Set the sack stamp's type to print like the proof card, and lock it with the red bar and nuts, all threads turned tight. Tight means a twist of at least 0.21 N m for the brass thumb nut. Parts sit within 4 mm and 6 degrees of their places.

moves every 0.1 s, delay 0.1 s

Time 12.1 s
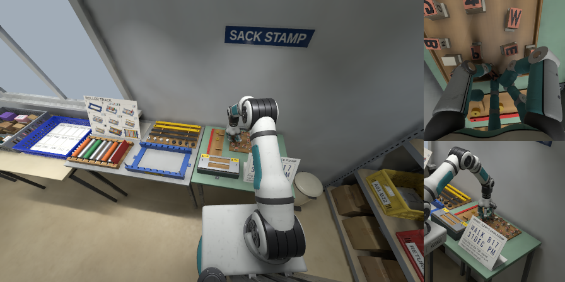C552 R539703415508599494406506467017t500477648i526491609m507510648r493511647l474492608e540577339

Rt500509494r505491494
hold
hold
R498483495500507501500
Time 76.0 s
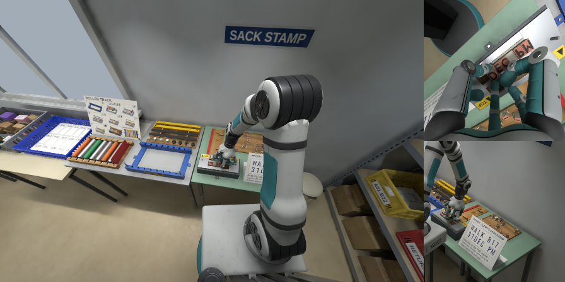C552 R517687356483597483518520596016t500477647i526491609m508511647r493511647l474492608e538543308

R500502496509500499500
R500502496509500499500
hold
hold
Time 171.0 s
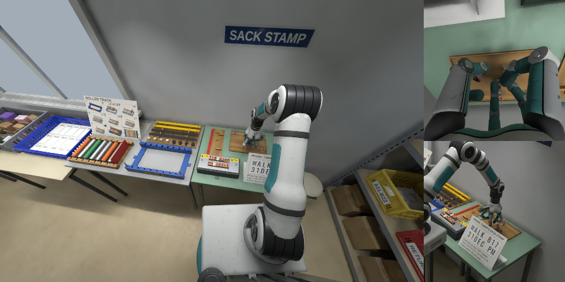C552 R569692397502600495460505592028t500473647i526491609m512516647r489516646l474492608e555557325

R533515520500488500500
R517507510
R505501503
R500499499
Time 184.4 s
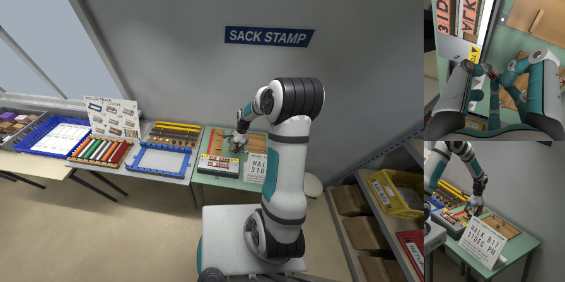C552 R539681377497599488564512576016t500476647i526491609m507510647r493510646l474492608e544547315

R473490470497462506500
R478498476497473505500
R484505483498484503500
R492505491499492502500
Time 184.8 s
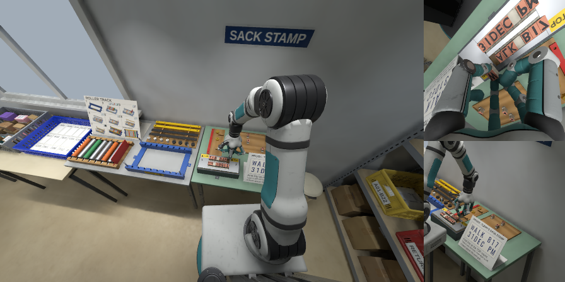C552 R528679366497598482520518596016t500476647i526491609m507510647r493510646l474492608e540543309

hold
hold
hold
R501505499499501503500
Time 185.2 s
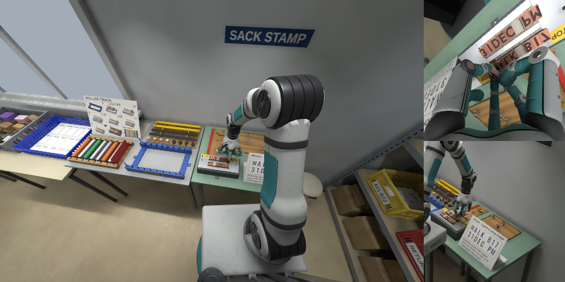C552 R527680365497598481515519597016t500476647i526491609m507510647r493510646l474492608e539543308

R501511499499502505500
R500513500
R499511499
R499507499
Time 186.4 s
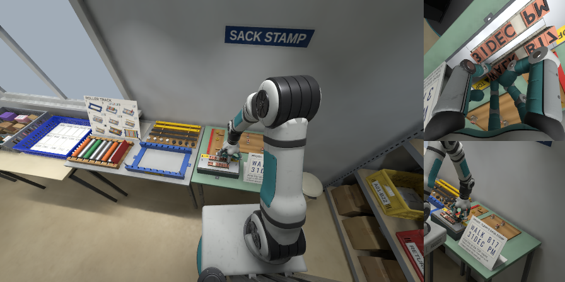C552 R526688364494599491516510598016t500476647i526491609m507510647r493510646l474492608e539544310

hold
hold
hold
Rt500494500m505506500r495507500
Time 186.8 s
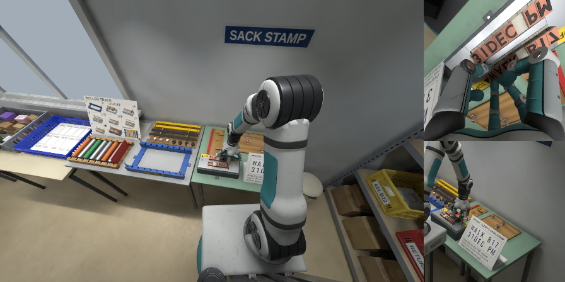C552 R526688364494600494516507598016t500477647i526491609m507510647r493510646l474492608e539543309

Rt500491500m505507500
Rt500488499m505507500r495507500
Rt500497500r496505501
Rt500501501m501501500r499501500
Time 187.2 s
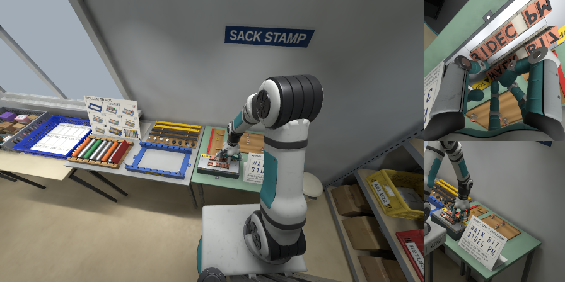C552 R526688364494600494516507598032t500469645i526491609m512516646r488517646l474492608e539543309

Rt500507502m499499501
Rt500509501r501499500
Rt500506500
R501499499t500499500
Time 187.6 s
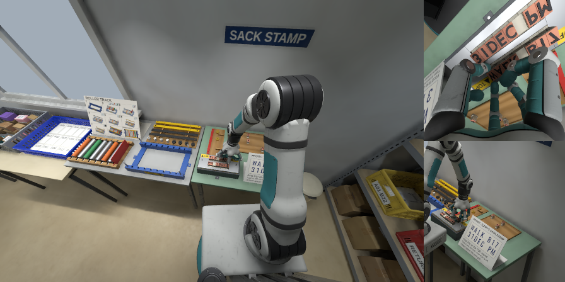C552 R526688364494600494517507598027t500476647i526491609m512516647r488517646l474492608e539543309

Rt500495499
Rt500493498
Rt500497499
Rt500501500m500500499
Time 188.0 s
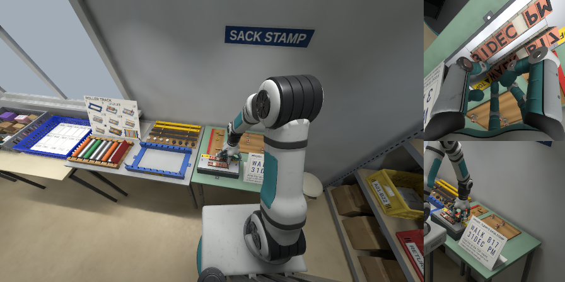C552 R526688364494600494517507598030t500471646i526491609m511516647r488517646l474492608e539543309

R501496499t500504501
R501493499t500502501
R501490499r500499501
R499487500501500500500
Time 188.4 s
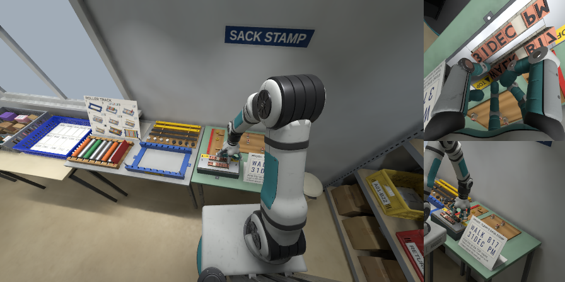C552 R526687364494600494517507598028t500474647i526491609m511516646r488517646l474492608e539542308

R490484504504500497500
R481483507506500494500m501501500
R484488505
hold
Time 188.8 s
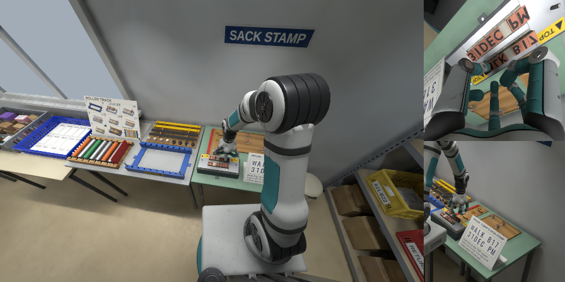C552 R521680366500600500517500599028t500474647i526491609m512516646r488516647l474492608e537540303

R501499500501500500500
hold
R501499499
Rt500499500i500500501r499501500l500500501
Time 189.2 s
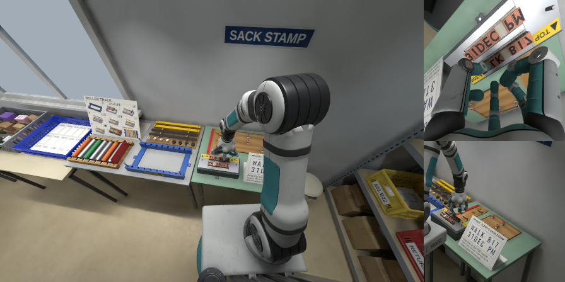C552 R520680367500600501517499599028t500474647i526491609m512517646r488516647l474492608e536539302

Rt500491503i506498513m506508504r494508503l494498513
Rt500470506i531490533m519526507r481526506l469490533
Rt500451502i562480531m531543503r468544503l436479530
Rt500451497i572477509m533545497r467546497l426476508
Rt500468494i552483491m524532493r476533493l445481488
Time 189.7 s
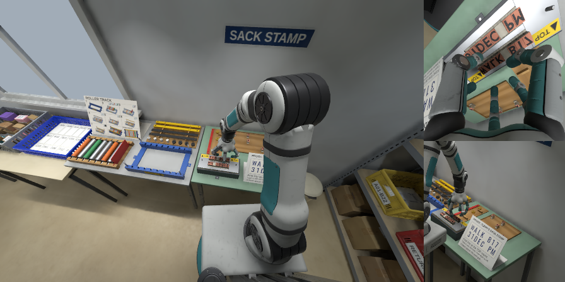C552 R520680367500600500517499599069t500453652i543486635m524533652r477532652l457487635e536539302

Rt500483495
Ri510497492l490496492
Rt500497499i507498494
Rt500501500
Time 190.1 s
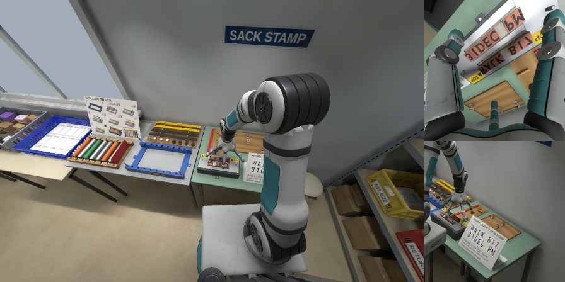C552 R520680367500600500517500599158t500411647i607465634m552571647r448572647l390464632e536539302

R500499501500501500500t500507500m498499500r501498500
R497499512500505500500t500511500m496496500r503495500
R492500524500510500500t500512500m495493500r505493500
R489502532500518500500t500510500m494492500r506492500
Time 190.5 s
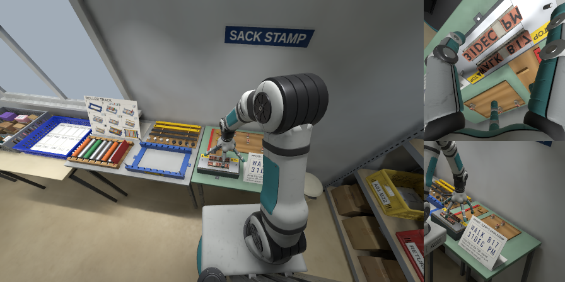C552 R519680369500600500520499598155t500416647i612464629m551570647r449570647l387463629e535540304

R488503535500525500500t500507500m494492500r506492500
R487505535500530501500t500504500m494492500r506492500
R487507535500532501500t500504500m494491500r506492500
R487510535501533500500t500505500m494491500r506491500
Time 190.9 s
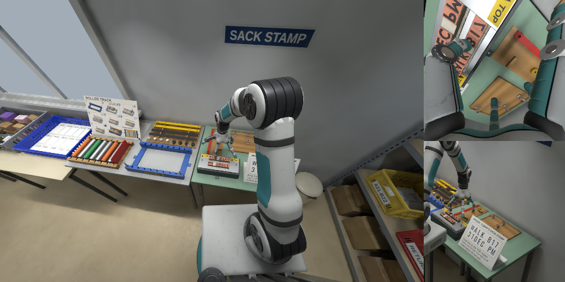C552 R514681384500600500552500585131t500427647i613464629m543560647r456560647l387463629e532547313

R488512534501533500500t500506500m494491500r507491500
R488514534501533500500t500507500m493491500r507491500
R489516533501533500500t500507500m493491500r507491500
R489517532501532500500t500508500m493491500r507491500
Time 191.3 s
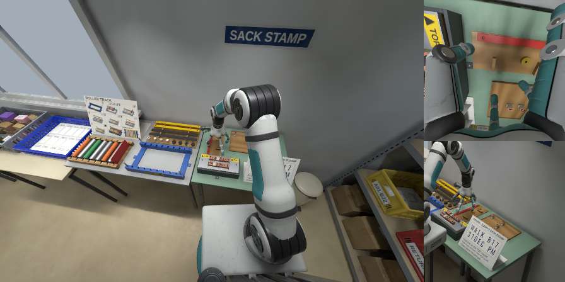C552 R509686397500600499583500556112t500433647i613464629m537550647r463551647l387463629e529558324

R489519531501532501500t500508500m493491500r507491500
R489520531501531501500t500508500m493490497r507491498
R489521530501528500500t500508500m493490493r507490494
R491520526500520500500t500509500m494491491r507490491
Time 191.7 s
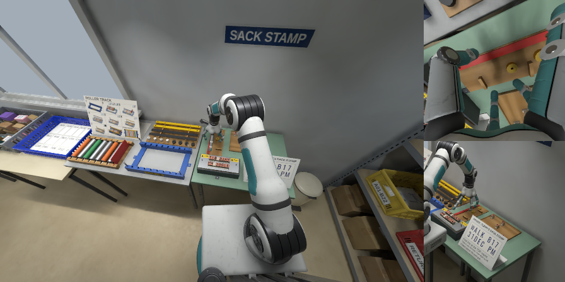C552 R503696413500600500600500505083t500444647i613464629m527538646r473538646l387463629e525572334

R493517521501512500500t500510499m494492489r506491489
R496509512501506500500t500511495m494492493r505492492
Rt500511491m494492496r505492495
Rt500511488m495493498r505493498
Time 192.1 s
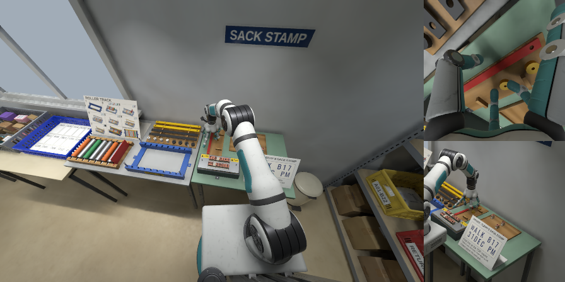C552 R499703422501600499599499483056t500457645i613464629m519526634r481526635l387463629e523585339

Rt500510491m498498499
R501499499t500510495m498497500
Rt500508499m499498500
Rt500503501m500499500
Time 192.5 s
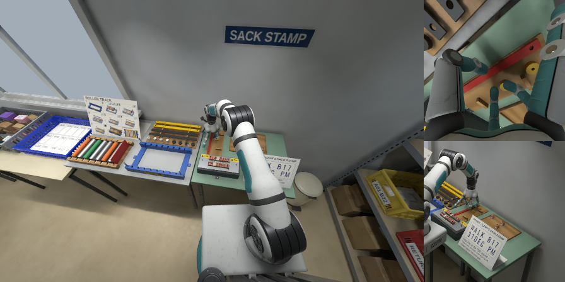C552 R499703422501600500599499483036t500471633i613464629m515521633r486519633l387463629e523585339

Rt500498500i498500502m497496497r503496497l501501501
R501500499t500502499i501500500m499500500r501500500l500501500
R501506499l499500499
R502512499500499501500m501501501r499502501
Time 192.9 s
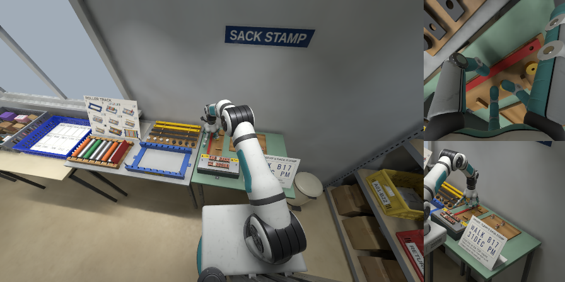C552 R499703422501600500599499483030t500474633i612463630m513518631r487517631l388464630e523585339

R502513499t500501500
R501511500
R500507500
R501504499
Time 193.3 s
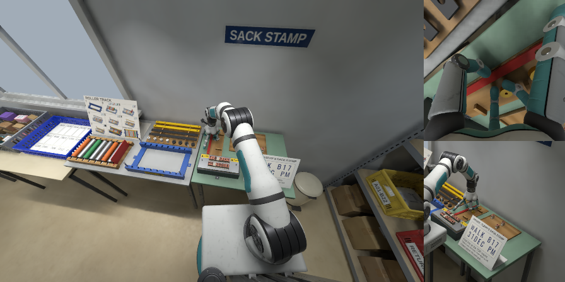C552 R499708422500600499599500484031t500476633i612464630m513519632r487519632l387463629e523589341

hold
hold
hold
Rt500502500m499499500r501498500
Rt500505500m497496500r502496500
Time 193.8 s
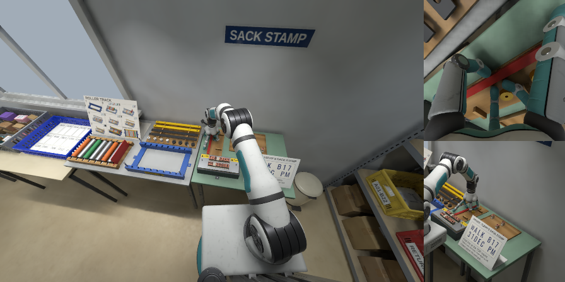C552 R500710422500600500599500484031t500477633i612464630m513519632r486519632l387463629e523590341

Rt500505500
Rt500505500m497496500r503496500
Rt500505500m497496500r503496500
Rt500505500m497496500r503496500
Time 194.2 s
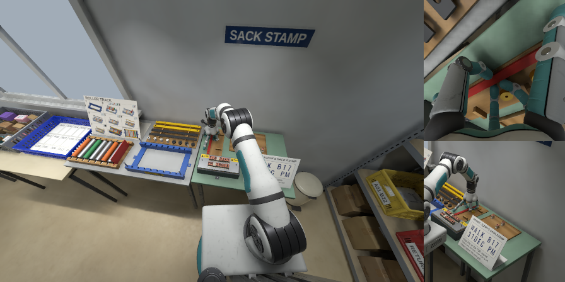C552 R500710422500600500599500484021t500482633i612464630m511515633r489515632l387463629e523590341

Rt500500499m500499500r501500500
Rt500504496i499500500m498496496r502497497l502501502
Rt500508494i497501503m496493494r504494495l506502505
Rt500510493i494502505m495492493r505492494
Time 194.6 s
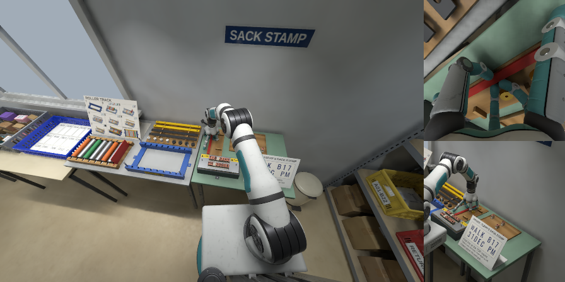C552 R500710422500600500599500484017t500483632i610465632m509514633r491514632l388464630e523590341

Ri494502505r504492494l506502505
Rt500510493i494502505m495491493l506502505
Ri494502504m496491493l506502505
Ri496501503r503491494l506502504
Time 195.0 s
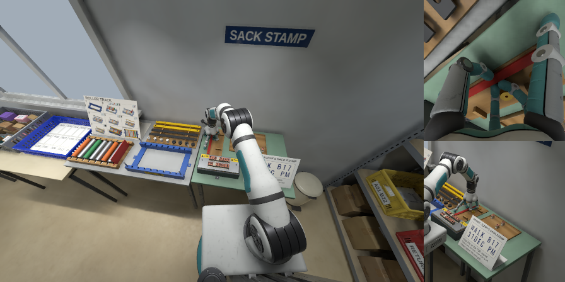C552 R500710422500600500599500484016t500484632i604466637m508514632r492514632l395466636e523590341

Rm497491494l506502504
R501496498500499500500l507502504
R501482496500494500500l507502504
R501465491500487500500
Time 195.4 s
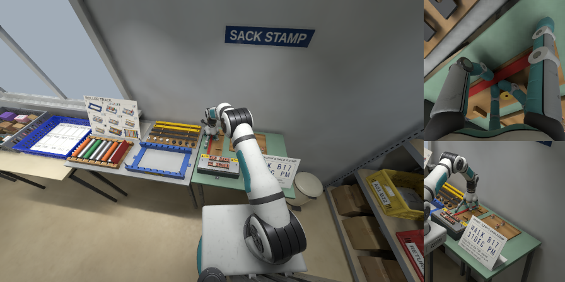C552 R500709422500600500599500486016t500484632i600468640m508514632r492514632l403469641e523589341

R502453480500477500500m498490494r502491494l505502503
R504450469500468500500
R505453460500464500500
R505459454500462500500
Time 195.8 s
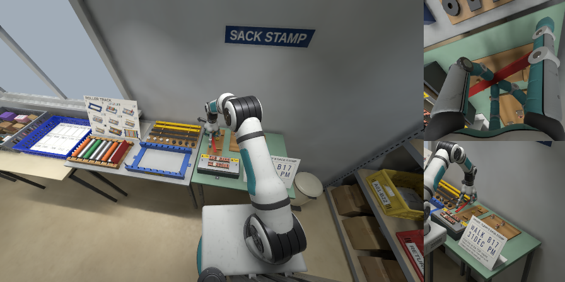C552 R501690412500600501597500523016t500484632i600468640m508514633r492514632l409471645e524572333

R505467449499462500500
R506474445499462499500
R507485442499462499500r501490494l501500500
R507495440499462500500
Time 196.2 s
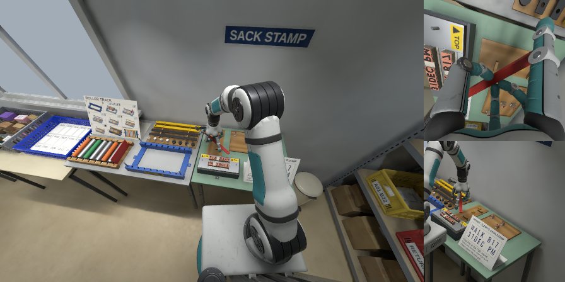C552 R503677391500600501570499572016t500484632i600468640m508514633r492514632l409471645e527552317

R507506440499463500500
R507514444499467500500
R505520455499476500500m499490494l501500500
R504520469499485500500
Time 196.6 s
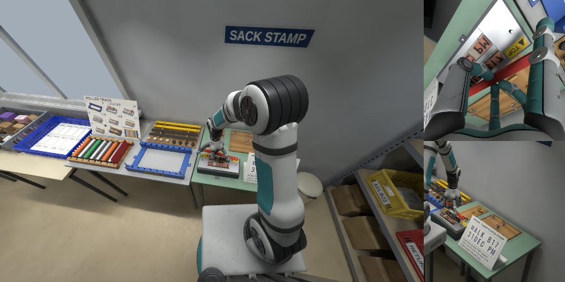C552 R505680369500600501530499596016t500484633i600467640m508514633r492514632l410471645e529542304

R502512485500493500500
R501503495
Rm500489494r500489493
hold
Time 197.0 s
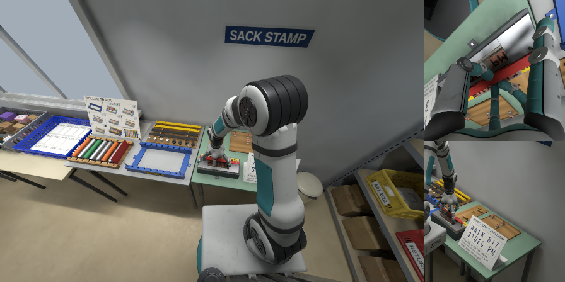C552 R506686361500600501516499599016t500484633i600467640m508514633r492514632l411471645e529541303

hold
R501503499499500500500
R500507499499499499500
R500507499
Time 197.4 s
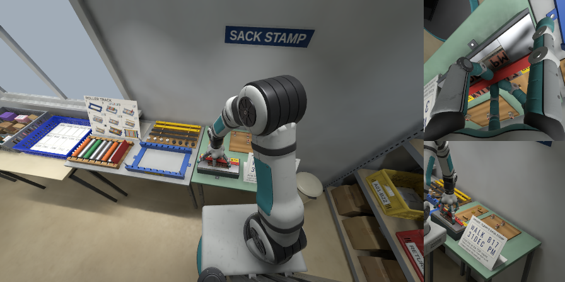C552 R506687361500600500516500599016t500483633i600467640m508513633r491513632l410471644e528542304

hold
R501502499
R501502499m501490494r500490494l505500503
hold
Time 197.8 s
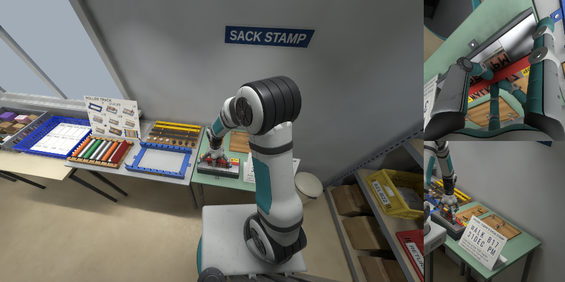C552 R506688361502600499515501599016t500483633i600467640m508513633r491513632l405470642e527543306

hold
hold
R501499499500500500500
hold
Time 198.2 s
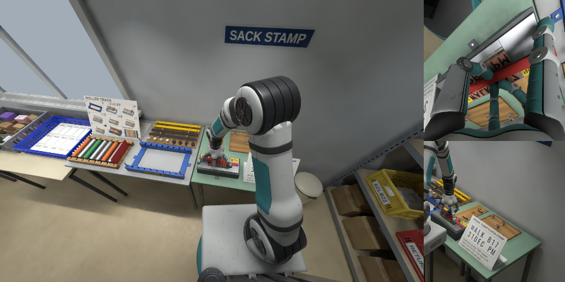C552 R506688361502600499515501599016t500483634i600467640m509513632r491513632l404470642e527543306

hold
hold
R501499499500500500500
hold
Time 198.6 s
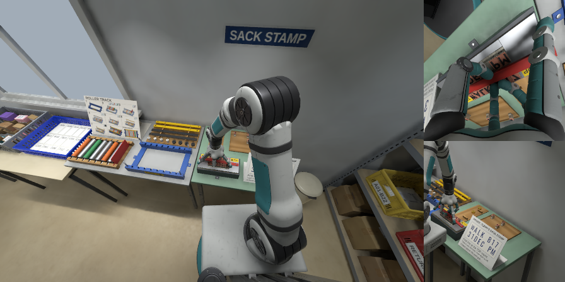C552 R506688361503600498514501599016t500483634i600467640m509512632r490512632l405470642e527543306

Rt500512490m501491495r500491494l505501502
hold
Rt500511491m498493496r502493495l504501502
Rt500505496m500496498r500496498l501500501
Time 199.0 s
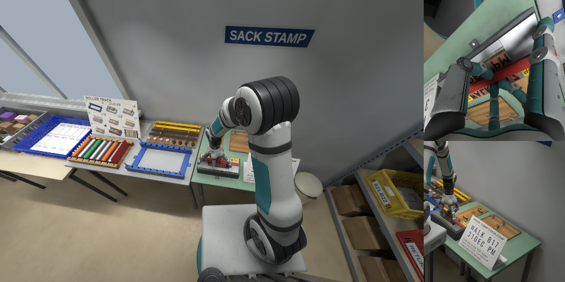C552 R506688361504600498514501599016t500483634i600467640m509513632r490513632l407470643e527543306

Rt500499500m500500499r499500500l499500500
Rm501500500
Rt500499500m501501500r499501500
Rt500498500r499502500l502500501
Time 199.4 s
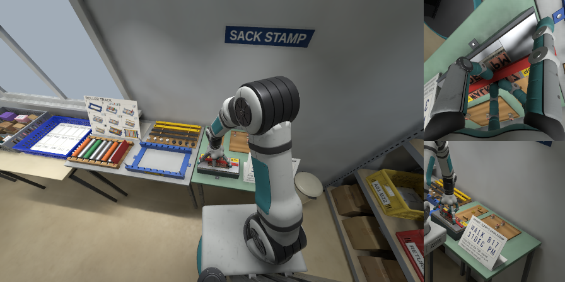C552 R506688361504600498514501599017t500482633i600467640m509513632r490512632l405470642e527543306

Rt500497500m502502500r499503500
Rt500496500i502499498m503504500r498504500l499499499
Ri506498495l490496493
Rt500499499i505498496l487496491
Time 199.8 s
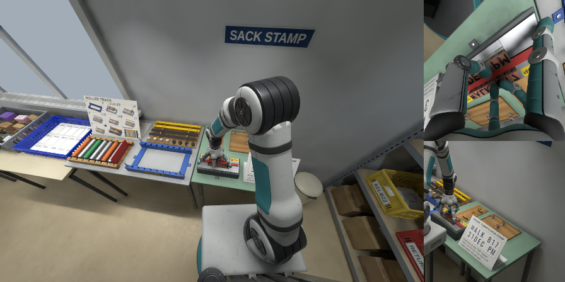C552 R506688361503600498514501599024t500478634i600468640m512516632r488516632l405469642e527543306

Ri512496490l487496490
Rl491497493
Ri508498493l494498495
Ri506498494
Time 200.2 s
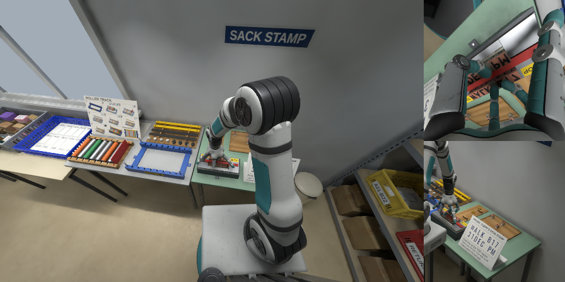C552 R506688361503600498514501599027t500478633i608465634m513517633r487517632l390464631e527543306

Ri504499496l498499498
hold
R501494501501501502500
R500488503502501503500
R500483506
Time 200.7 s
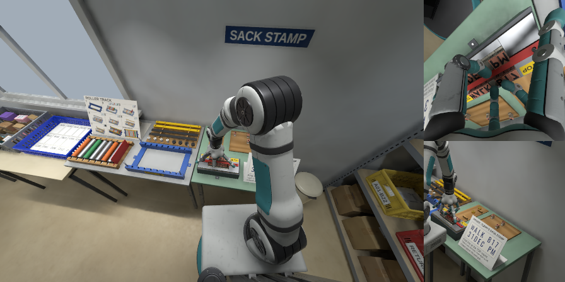C552 R506687361502600499515501599027t500478633i608465633m513517633r487517632l387463629e528543305

R500480509
R501485508500500501500
hold
hold
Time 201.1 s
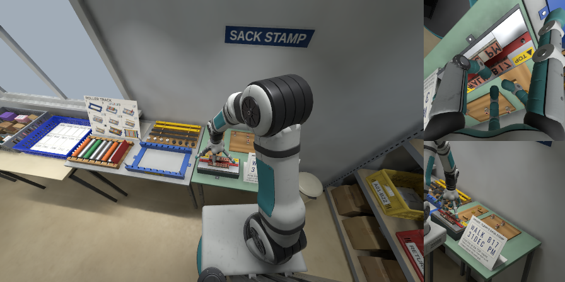C552 R505680365500600500515500599027t500478633i608465633m513517633r487517632l387463629e530541302

R501499499
hold
Rt500496504i502499498m503504504r497504504l502501502
Rt500479513i495502504m513518514r487518514l509503508
Rt500456517i485505510m527538517r473538517l519506514
Rt500446509i481506511m534547509r466547509l523507514
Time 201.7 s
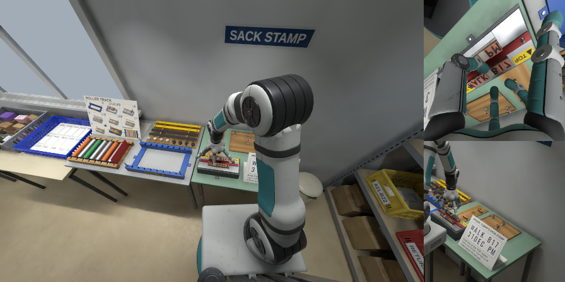C552 R505680365500600500515500599054t500464643i604466637m521528643r480528643l392465634e530541302

Rt500455500i485505507l519506510
Rm515520496r485521496
hold
Rt500497499
